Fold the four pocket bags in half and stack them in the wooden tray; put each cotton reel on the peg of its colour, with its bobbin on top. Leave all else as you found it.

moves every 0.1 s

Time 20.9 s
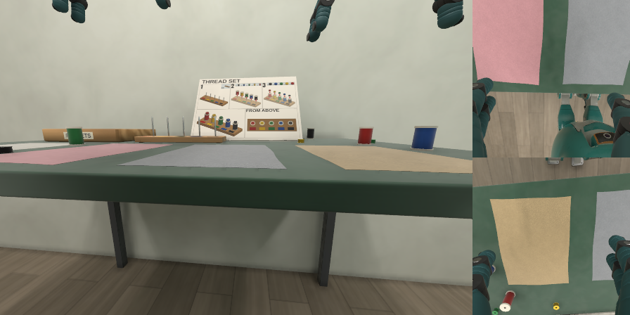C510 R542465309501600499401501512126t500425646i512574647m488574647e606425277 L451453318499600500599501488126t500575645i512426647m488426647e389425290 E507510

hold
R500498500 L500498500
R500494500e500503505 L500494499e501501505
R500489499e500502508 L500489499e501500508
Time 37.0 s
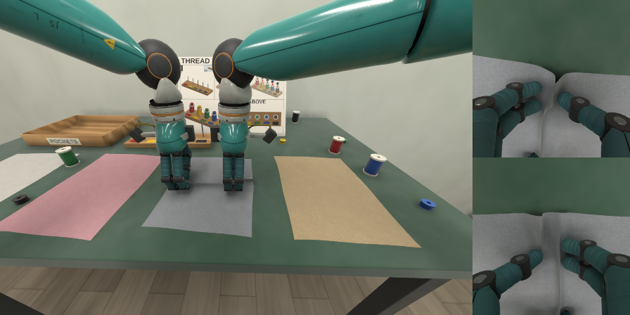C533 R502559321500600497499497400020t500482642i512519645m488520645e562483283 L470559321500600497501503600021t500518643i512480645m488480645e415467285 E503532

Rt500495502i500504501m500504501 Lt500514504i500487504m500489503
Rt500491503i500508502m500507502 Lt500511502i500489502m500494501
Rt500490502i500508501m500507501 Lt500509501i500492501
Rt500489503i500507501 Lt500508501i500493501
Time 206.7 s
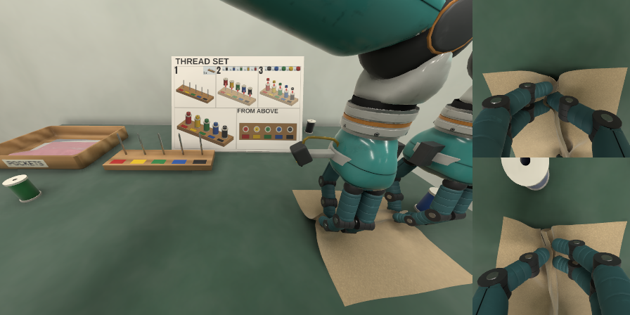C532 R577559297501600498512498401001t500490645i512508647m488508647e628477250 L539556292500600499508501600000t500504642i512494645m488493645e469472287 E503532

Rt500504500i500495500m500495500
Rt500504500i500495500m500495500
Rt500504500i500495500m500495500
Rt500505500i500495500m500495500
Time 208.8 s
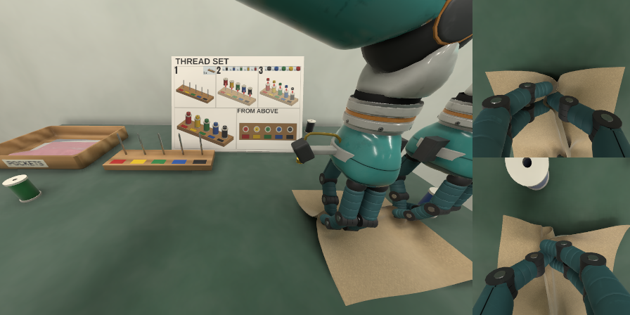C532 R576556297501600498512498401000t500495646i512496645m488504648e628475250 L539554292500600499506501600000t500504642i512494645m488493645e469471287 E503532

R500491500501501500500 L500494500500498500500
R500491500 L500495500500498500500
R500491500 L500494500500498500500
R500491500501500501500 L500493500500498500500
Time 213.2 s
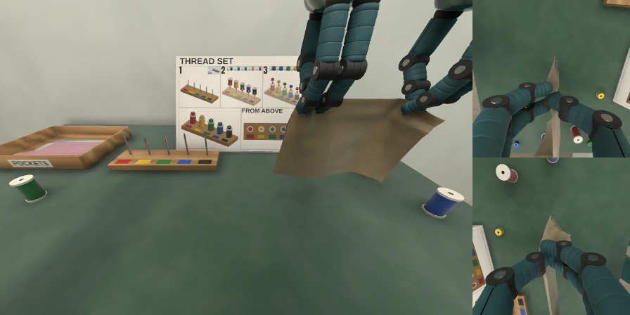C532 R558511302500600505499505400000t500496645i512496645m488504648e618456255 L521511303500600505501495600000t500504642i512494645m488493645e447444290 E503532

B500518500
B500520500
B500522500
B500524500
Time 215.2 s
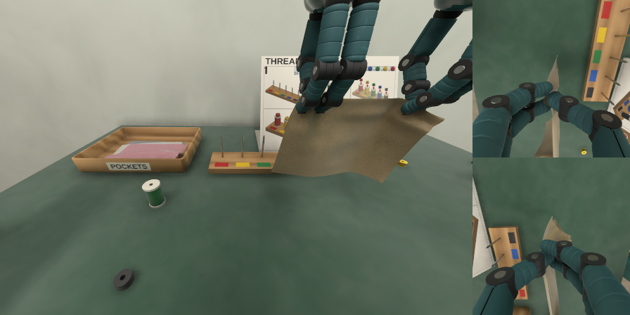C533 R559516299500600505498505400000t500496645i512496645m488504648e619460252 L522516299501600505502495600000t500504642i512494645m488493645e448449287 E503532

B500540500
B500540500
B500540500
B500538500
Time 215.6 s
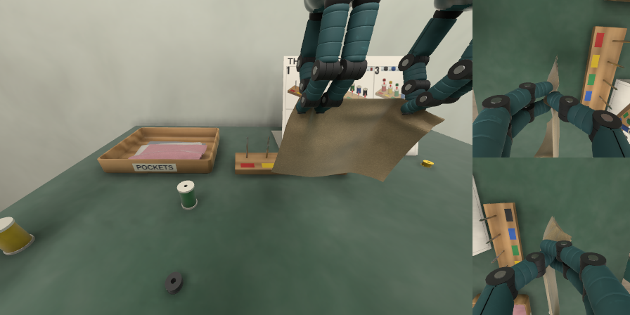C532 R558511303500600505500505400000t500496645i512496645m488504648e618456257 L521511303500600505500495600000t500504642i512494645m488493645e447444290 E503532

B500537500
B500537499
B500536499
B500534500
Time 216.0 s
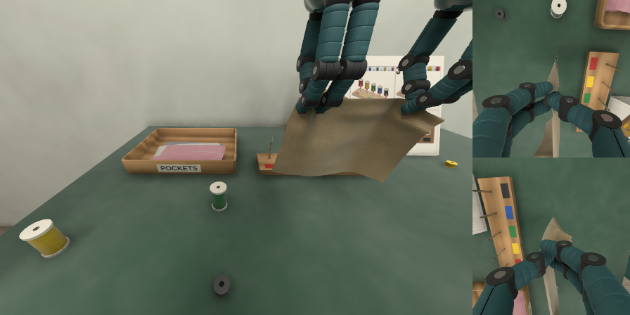C532 R557511303500600505499505400000t500496645i512496645m488504648e618456256 L520511303501600505501495600000t500504642i512494645m488493645e447444289 E503532

B500532501
B500530500
B500529500
B500527500
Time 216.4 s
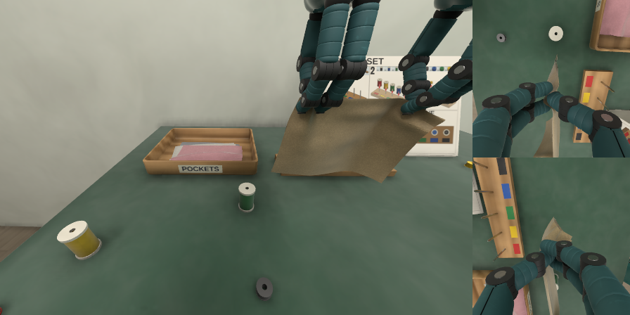C533 R559511302500600505500505400000t500496645i512496645m488504648e620455256 L522511302500600505500495600000t500504642i512494645m488493645e449444288 E503532

B500525500
B500523500
B500521500
B500519500
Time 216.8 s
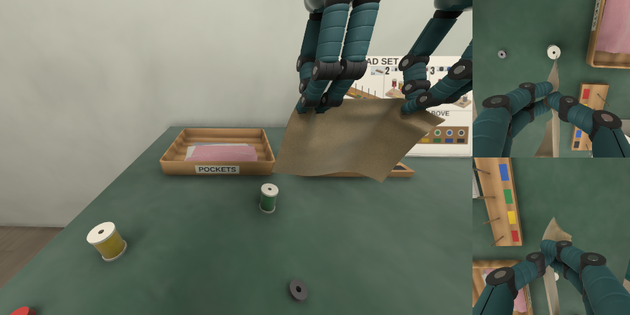C533 R558512301500600505499505400000t500496645i512496645m488504648e618456254 L521512301501600505501495600000t500504642i512494645m488493645e447445288 E503532

B500516500
B500514500
B500511500
B500509500
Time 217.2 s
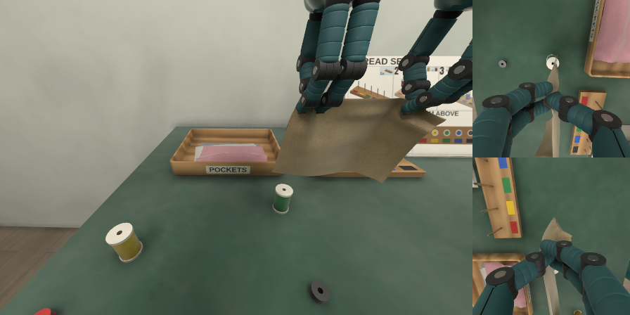C532 R558512303500600505500505400000t500496645i512496645m488504648e618457256 L520512303501600505500495600000t500504642i512494645m488493645e447445289 E503532

B500506500
B500504500
Rt500524485
hold
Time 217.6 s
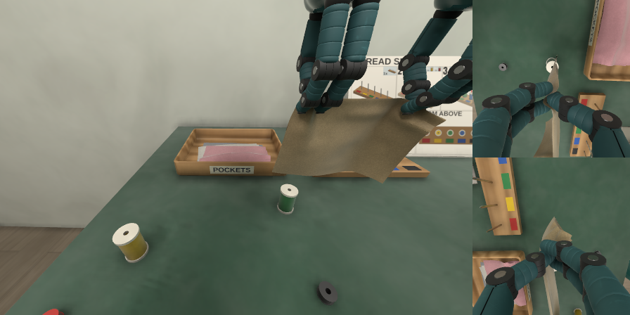C532 R562510302500600505499505400000t500496645i512496645m488504648e622455256 L525511303501600505501495600000t500504642i512494645m488493645e451443290 E503532

hold
hold
R499500501 L499500501
R497500502 L497500502
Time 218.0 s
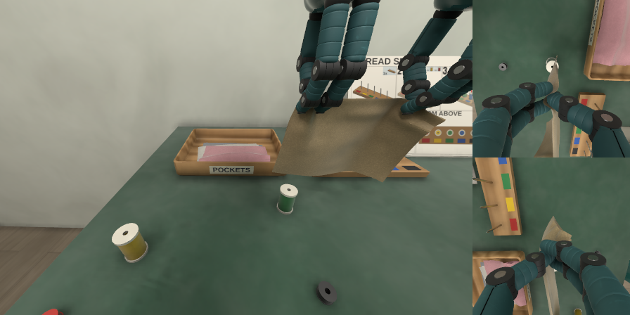C532 R562511303500600505499505400000t500496645i512496645m488504648e622455256 L525511303501600505501495600000t500504642i512494645m488493645e451443290 E503532

R492500505501500500500 L492500505501500500500
R487500508 L487500508
R482500511502500500500 L482500512502500500500
R478500514502500500500 L478500515502500500500
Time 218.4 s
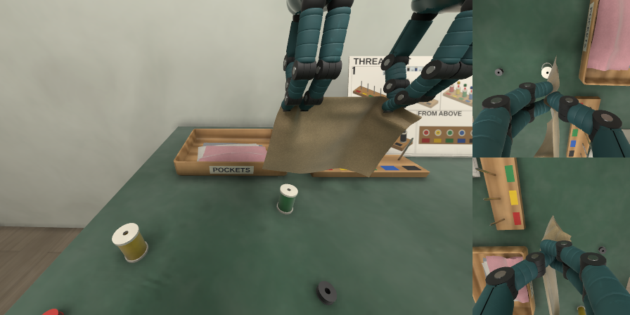C532 R556511306500600507499507400000t500496645i512496645m488504648e618456260 L519511306500600507501493600000t500504642i512494645m488493645e446443290 E503532

R476500515502500500500 L477500515502500500500
R476500515502500500500 L476500516502500500500
R476500515503500500500 L476500516503500500500
R475499516503500500500 L476500516503500500500
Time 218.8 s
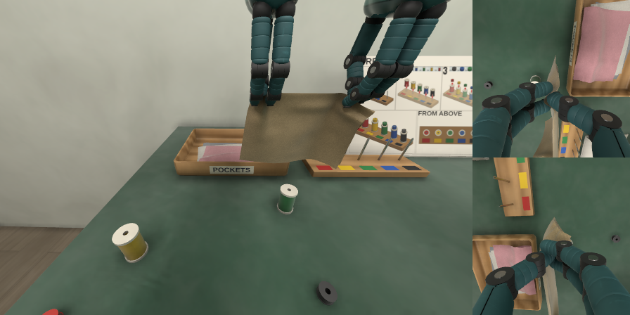C532 R546511312500600510499510401000t500496645i512496645m488504648e610457268 L509511313501600510501490599000t500504642i512494645m488493645e437443290 E503532

R475499516503500500500 L476500516502500501500
R476500516 L475500516502500501500
R476500515502500500500 L476500516503500500500
R477500516503500500500 L477500516503500500500
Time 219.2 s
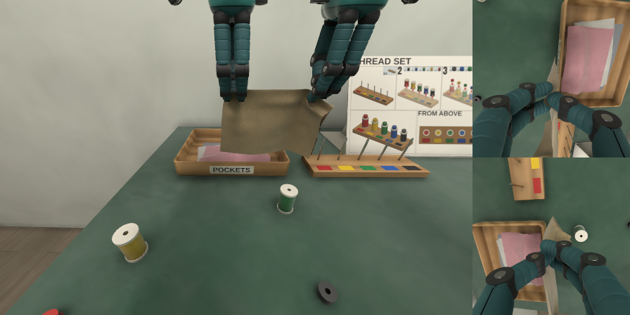C532 R536511319500599513499513401000t500496645i512496645m488504648e600458275 L499511320500599514501486599000t500504642i512494645m488493645e428443289 E503532

R478500517503500500500 L478501518502500500500
R481501519503500500500 L481501520503500500500
R484501521504500500500e482498508 L484501521504500500500
R487501522504500501500e484498507 L487501522504500500500
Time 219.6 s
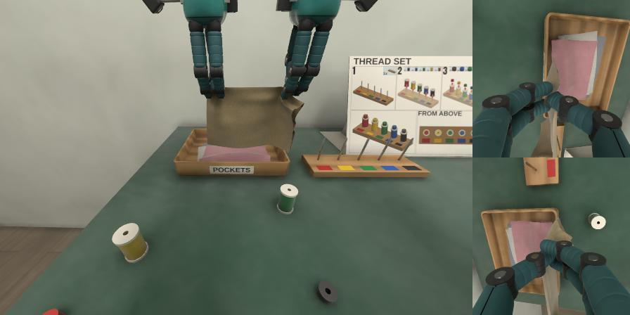C532 R528511328501598517499517402000t500496645i512496645m488504648e591458280 L490511328500598518501482598000t500504642i512494645m488493645e423444288 E503532

R488501523504500500500 L489502523504500500500
R489502524505500500500 L489502524504499500500
R489501524505500500500 L489501524504499500500
R489501524504500500500 L489501524504500500500
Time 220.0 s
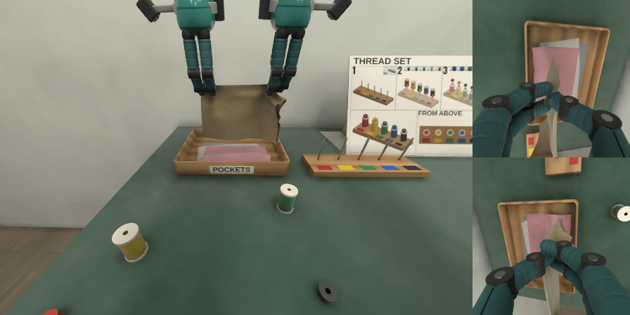C532 R523511338500597523499523403000t500496645i512496645m488504648e584459282 L486511338500597523501477597000t500504642i512494645m488493645e421446288 E503532

R489502524504500500500 L489502524504500500500
R490502523504500500500 L490503524504500500500
R492503522505500500500 L492503522504500500500
R494503521505500500500 L494504521504500500500
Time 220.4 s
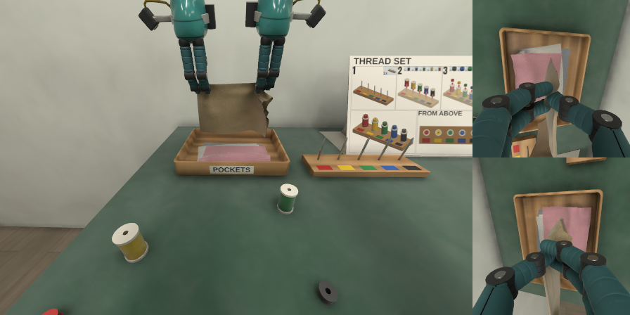C532 R519512348501596529499529404000t500496645i512496645m488504648e576460284 L482512349500596528501472596000t500504642i512494645m488493645e421448289 E503532

R496504519504500500500 L497504520504500500500
R498505518504500500500 L499505518504500500500
R500506518504500500500 L500506517504500500500
R501506518504500501500 L500506517504500500500
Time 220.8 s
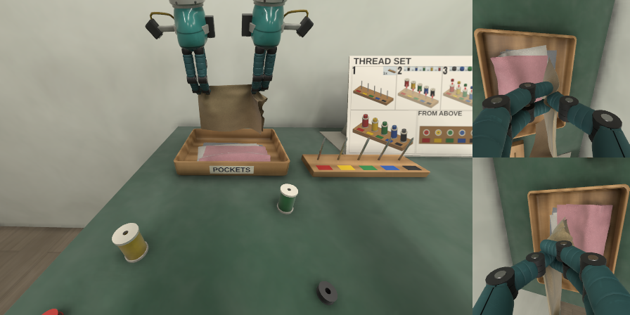C532 R518514356501594534499534406000t500496645i512496645m488504648e571461285 L480515357500594533501467594000t500504642i512494645m488493645e424451290 E503532

R500506517504500501500 L501506517504500500500
R500506517504500500500 L500506517504500500500
R499505517504500500500 L500505518504500500500
R500505517503500500500 L500505517504500500500
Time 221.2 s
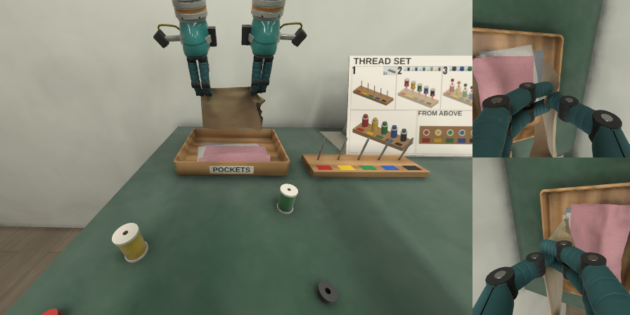C532 R518517364500592539499539408000t500496645i512496645m488504648e567464286 L481517364500592538501462592000t500504642i512494645m488493645e427454291 E503532

R500506518503500500500 L500506517504500500500
R500506517504500500500 L500506516503500500500
R500504514 L500505514503500500500
R500503510503500500500 L501503510503500500500
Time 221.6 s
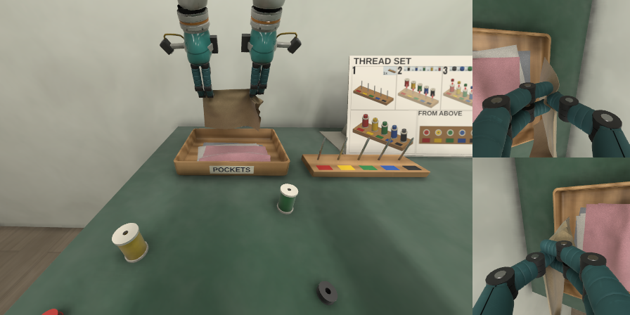C532 R518519371500591542499542409000t500496645i512496645m488504648e562466286 L481519371500591542501458591000t500504642i512494645m488493645e431456292 E503532

R499501506 L500502506
R500501503 L500501503
hold
hold
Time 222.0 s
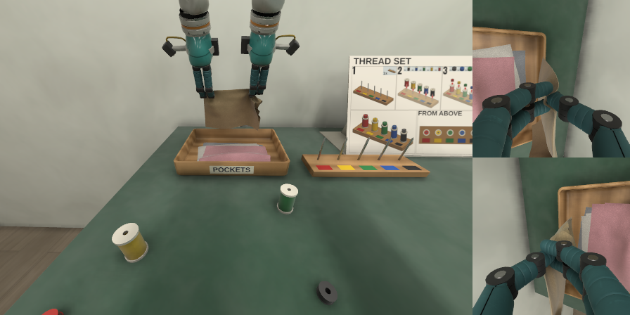C532 R518520373500590544499544410000t500496645i512496645m488504648e561466286 L481520373500590544501456590000t500504642i512494645m488493645e432457292 E503532

L500500500
hold
hold
hold
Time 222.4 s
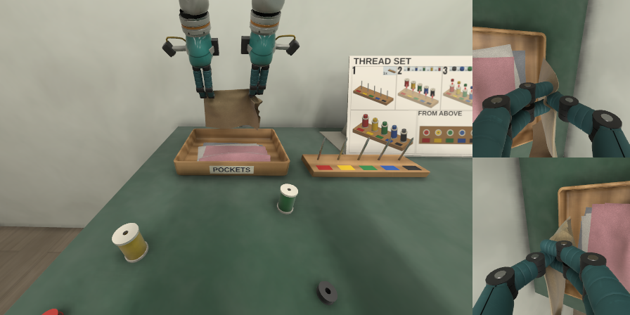C532 R518520373500590544499544410000t500496645i512496645m488504648e561466286 L481520373500590544501456590000t500504642i512494645m488493645e432457292 E503532

hold
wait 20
R500500500500499499500
R501500500500498499500
R501501499500496498500 L501501499
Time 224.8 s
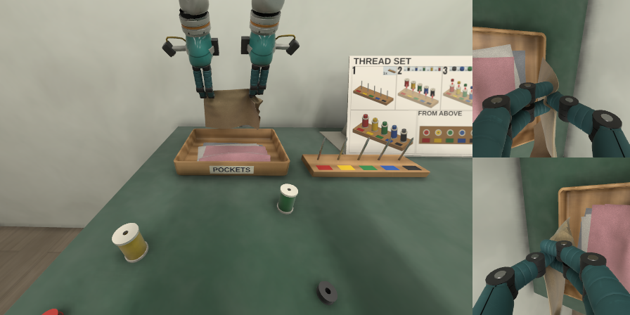C532 R518520373500590544501544410000t500496645i512496645m488504648e561466286 L481520373500590544501456590000t500504642i512494645m488493645e432457292 E503532

R502502498500493497500 L502502498
R502502498500491495500 L503502498
R503502498500490495500 L503502498
R502502498500490495500 L502502498
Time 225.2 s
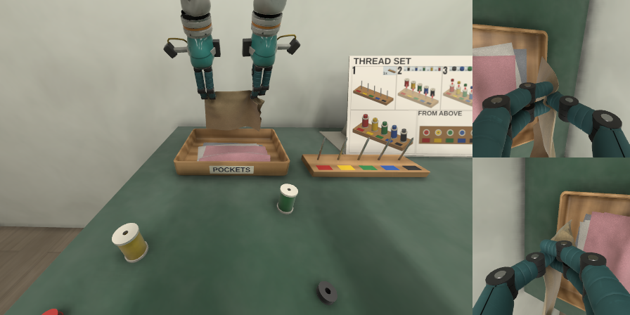C532 R519520372500590544514543411000t500496645i512496645m488504648e563466286 L482520372500590544501456590000t500504642i512494645m488493645e432457292 E503532

R503503498500490495500e505497499 L502503498
R502503497500489495500 L502502498
R503501498500489495500 L503502497
R502502498500490495500 L503503497
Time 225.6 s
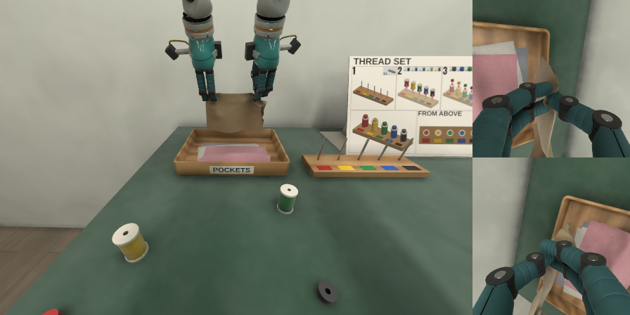C532 R520521371500590544531542415000t500496645i512496645m488504648e565466286 L483521371500590544501456590000t500504642i512494645m488493645e432458292 E503532

R502503498500490495500 L502503498
R502505498500492496500 L501504498
R501506498500494497500 L501506498
R500509498 L500509498
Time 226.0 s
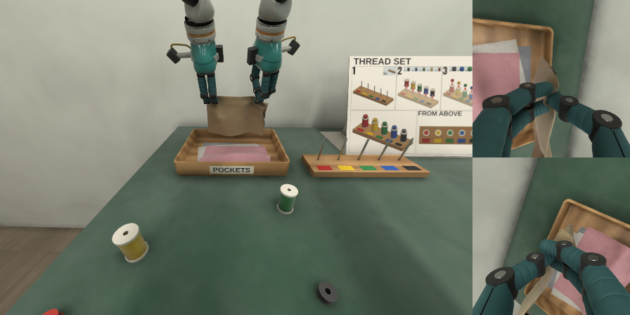C532 R520523370500590544544539419000t500496645i512496645m488504648e566466286 L483523370500590544501456590000t500504642i512494645m488493645e432458292 E503532

R499510498 L499510498e499501500
R498511498500500500500 L498511498
R497510497 L498509498
R496510496 L496510496
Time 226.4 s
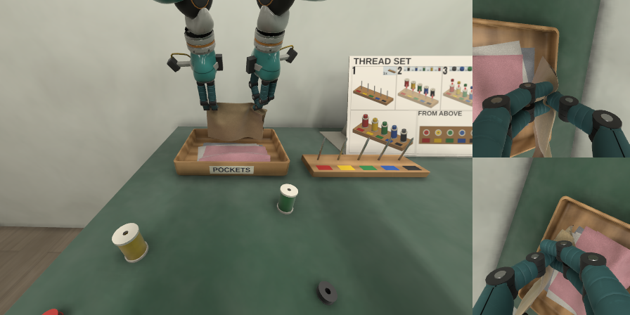C532 R520528369500590544544539419000t500496645i512496645m488504648e567468286 L483528369500590544501456590000t500504642i512494645m488493645e431460292 E503532

R496509495 L496509495
R495509494 L495508494
R496508494 L496508494
R496508493 L496508494
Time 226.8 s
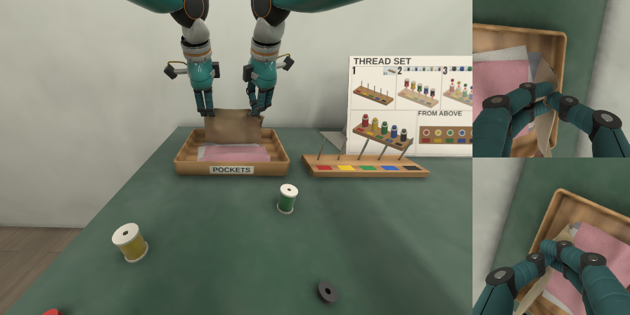C532 R518532367500590544544539419000t500496645i512496645m488504648e567470286 L481531367500590544501456590000t500504642i512494645m488493645e428461292 E503532

R498508492 L498509492
R499508492500501500500 L498508492
R500508492 L499508492
R500508492500501501500 L499508492
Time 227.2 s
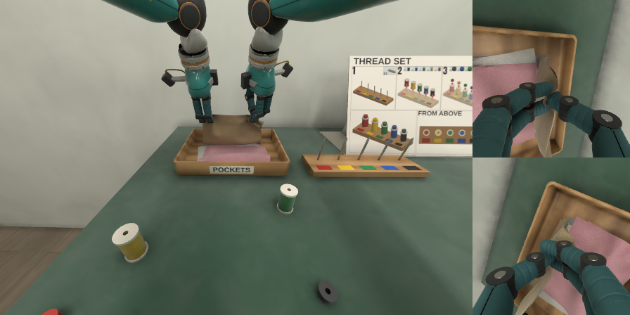C532 R517535363501590544544539419000t500496645i512496645m488504648e569472285 L480535364500590544501456590000t500504642i512494645m488493645e426461291 E503532

R500509492500501501500 L500508492
R499508491500501501500 L500508492
R499508491 L500508491
R500508492499501500500 L499508491
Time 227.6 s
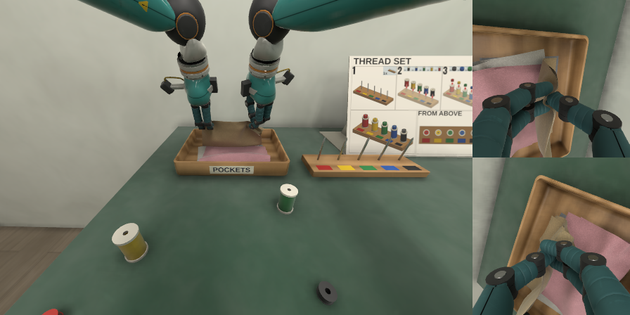C532 R517538360500590545542540419000t500496645i512496645m488504648e572474285 L480539360500590544501456590000t500504642i512494645m488493645e424462291 E503532

R500508492499502501500 L499508492
R499507491 L499508491
R500507491500501501500 L500507491
R500507491500502501500 L500506491
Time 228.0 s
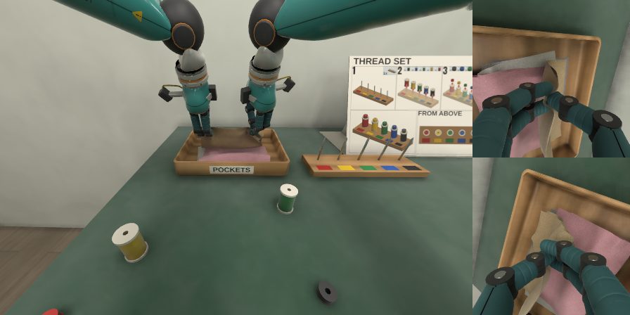C532 R517541356500590544540540418000t500496645i512496645m488504648e574475284 L480542356500590544501456590000t500504642i512494645m488493645e422463291 E503532

R500508491e504500499 L500507491
R500508491500502500500 L500507491
R500506491500502501500 L500507491
R500507490500502501500 L500507490
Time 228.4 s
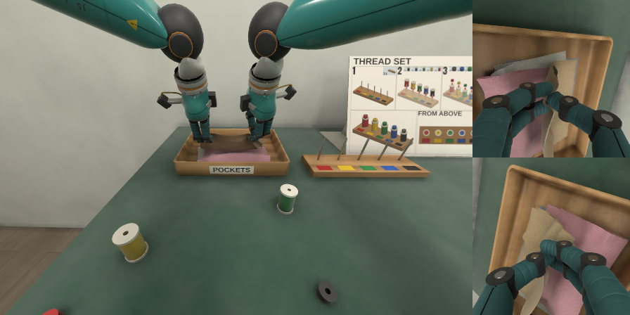C532 R517545352501590544537541417000t500496645i512496645m488504648e575476284 L480545353500590544501456590000t500504642i512494645m488493645e421464290 E503532

R500506490500502501500 L500506490
R500505490500503501500 L500505490
R501505490501503502500 L500505490501500500500
R500505490501503502500 L501505490
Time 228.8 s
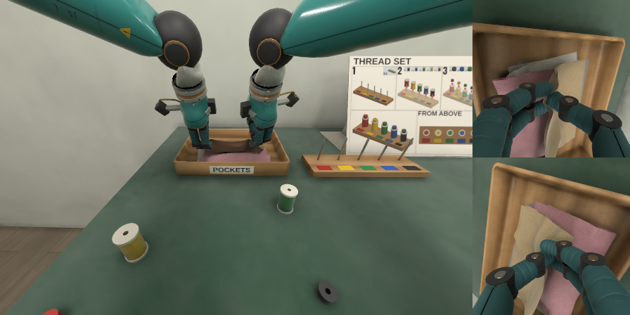C532 R517547348500589545533542416000t500496645i512496645m488504648e578477283 L480547348500590544501456590000t500504642i512494645m488493645e419465290 E503532

R500504492 L501504492501500500500e499498500
R500502495500501501500 L500502495
R500501497 L500501497
R500500499500501500500
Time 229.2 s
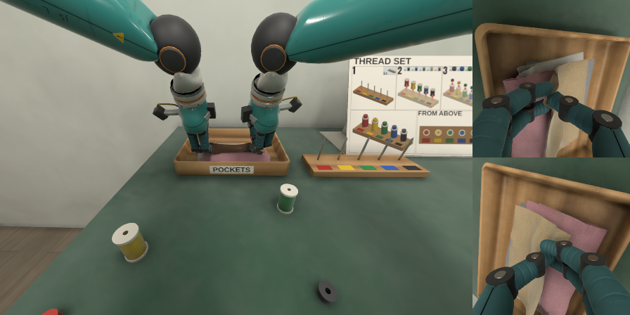C532 R517548345500589545530543415000t500496645i512496645m488504648e580478283 L480548346500589545501455589000t500504642i512494645m488493645e419465290 E503532

hold
hold
R500498498502500500500 L500498498502500500500
R500496496504500500500m500477487 L500496496504500500500i500514493
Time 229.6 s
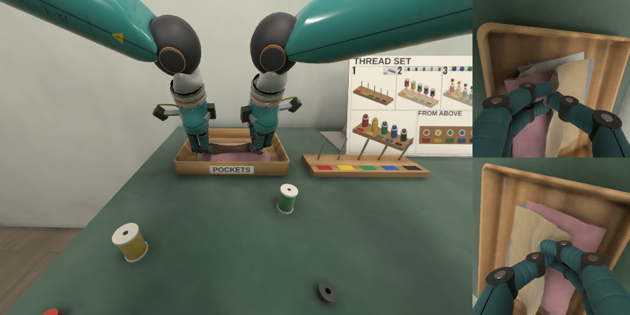C532 R517548345501589546530544415000t500496645i512496645m488504648e580478283 L480548345500589546501454589000t500504642i512494645m488493645e419465290 E503532

R500496495t500515491i500494495m500485491 L500495496t500491495i500508496m500508496
R500497497t500498497i500511500m500502496 L500496497t500505501i500496500m500497500
R500498499t500485500i500519501m500513498 Lt500515504i500488502m500489502
Rt500483502i500516502m500515499 Lt500517504i500487502m500488502
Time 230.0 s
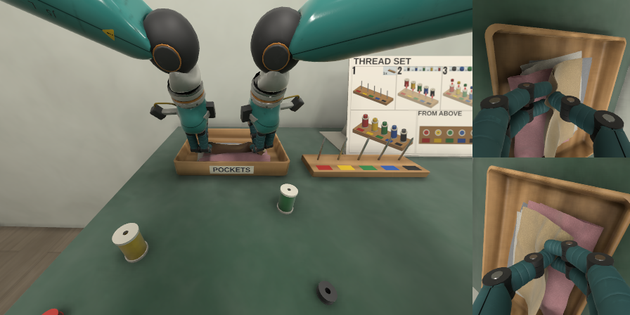C532 R517547344501587549530546416000t500494643i512503644m488507646e581478282 L480547344500587549501451587000t500508643i512491645m488490645e418464289 E503532

Rt500483503i500516503m500514501 Li500489502m500490502
Rt500493501m500507500 Lt500505501i500495501m500495501
Rt500499500m500502500
hold
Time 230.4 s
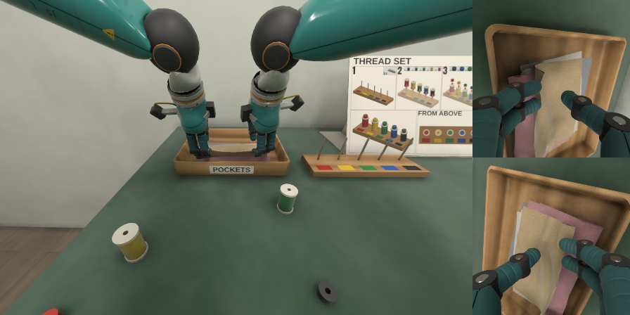C532 R517546344501587549530546416022t500480646i512518647m488519646e581478282 L480547344500587548501452587022t500520646i512481647m488481647e418464289 E503532

hold
R500500499i500501500 L500500499
R500500498 L500500498
R500499495500501501500 L500499495
R500499492499502501500 L500498492499500500500
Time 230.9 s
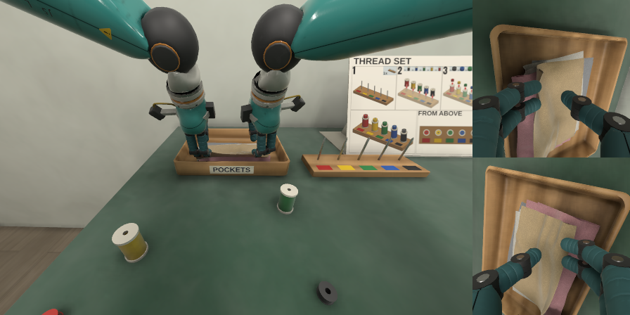C532 R517546342500587548529546416022t500480646i512519647m488519646e581478282 L480546342500588548501452588022t500520646i512481647m488481647e417464289 E503532

R500498490499502501500 L500498490
R500498489499503501500 L500499489499500500500
R501499489499503502500 L499499489499500500500
R500499489499503502500 L499498490499500500500
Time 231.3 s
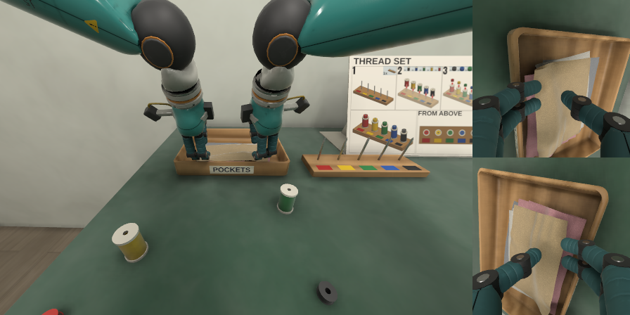C532 R517545338500588547524546414022t500480646i512519647m488519646e583477282 L480546338500588547501453588022t500520646i512481647m488481647e416463289 E503532

R500498489499503501500 L500498490499500500500
R500498489498502501500t500499500i500501500m500501500 L501497489498500500500t500501500i500499500m500499500
R500495488497503502500 L500494488497500500500
R500491487496504502500t500496500i500504500m500504500 L500490487496500500500t500504500i500497500m500497500
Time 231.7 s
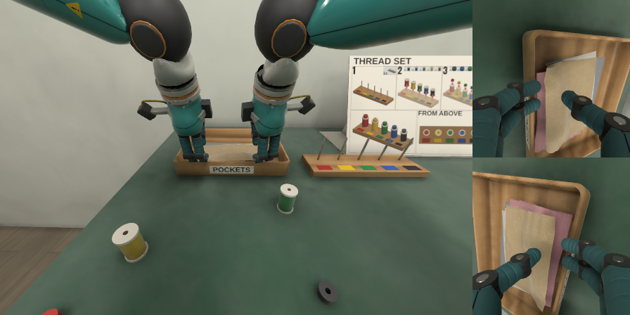C532 R517544332500590544519544412023t500479646i512520647m488520646e585477281 L480544333500590544501456590024t500521646i512480647m488480647e414461288 E503532

R500484485493506502500t500496500 L500485485493500500500t500504500i500496500m500496500e497485498
R500480484490507502500t500496500i500504500 L500480484491500500500e497481497
R500477483489508503500t500495500i500505500m500505500 L500477483490500500500t500505500i500495500m500495500
R500477483490508503500m500504500 L500477483489500500500t500503500i500497500m500497500
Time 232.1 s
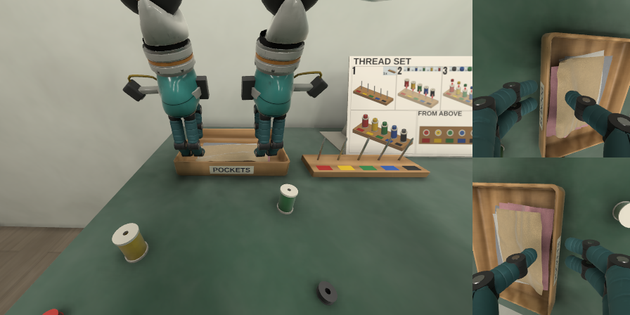C532 R517535325501595532508532406033t500474646i512525647m488525646e586473281 L480535326500595532501468595033t500526646i512475647m488475647e413455287 E503532

R500479484490507502500t500494500i500506500m500506500 L500479484489500500500t500506500i500494500m500494500
R500481487491506502500 L500481486491500500500
R500487491494505501500 L500487491494500500500
R500494495497502501500 L500493495
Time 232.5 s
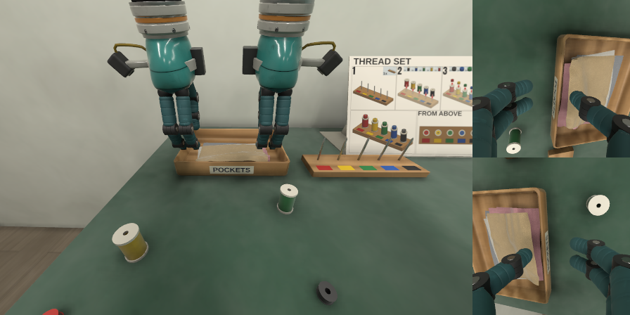C532 R517528320500598522499522402043t500469646i512529647m488529647e586469282 L480528320501598522501478598043t500531646i512471647m488471647e411450286 E503532

R500498498
R501499500499500500500 L500499500499500501500
hold
hold
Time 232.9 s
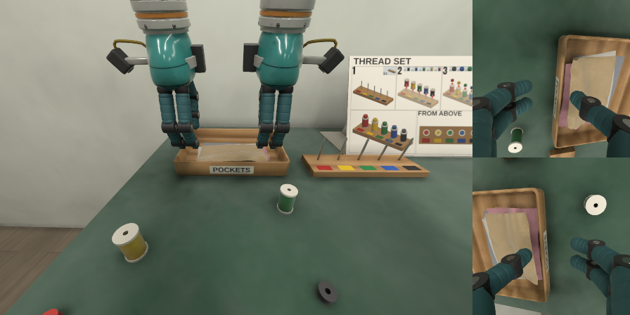C532 R517528320500598521499521402043t500469646i512530647m488530647e586469282 L480528320500598521501479598043t500531646i512470647m488470647e412450286 E503532

L499501499
R501501498t500499500i500501500m500501500 L497501496t500501500i500499500m500499500
R503503496498501500500 L494503489498500500500
R506505493496501500500t500498500i500502500m500503500 L491504481496500500500t500503500i500497500m500497500
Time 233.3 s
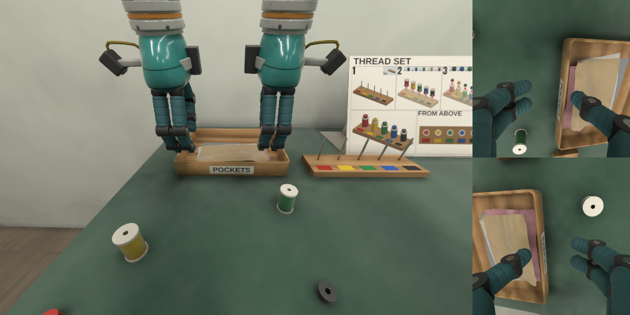C532 R518529318500598519498519402045t500468646i512530647m488530647e587469281 L478529317500598519501481598045t500531646i512470647m488470647e410450285 E503532

R508506491495500500500i500502500 L488506475495500500500
R509507489494500500500t500497500i500503500m500503500 L486507470494500500500t500503500i500497500m500497500
R510508488494500500500 L484508468494501500500e483499491
R510508489494500500500t500497500i500503500m500503500 L484508467493501500500t500503500i500497500m500497500e484498491
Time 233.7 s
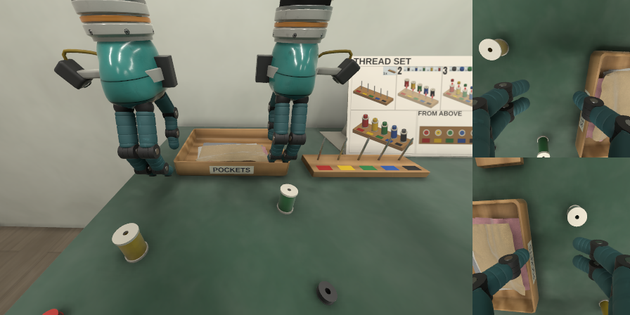C532 R522532313500599511499511401050t500466646i512533647m488533646e590471280 L472532304500599511502489599050t500534646i512467647m488467647e404450282 E503532

R510508488493500500500 L484508467493500500500
R510508488493500500500t500498500i500503500m500503500 L484509468493500500500i500497500m500497500
R509509489494500500500t500498500 L485509471494500500500
R508511490496500500500 L488511475495500500500t500501500
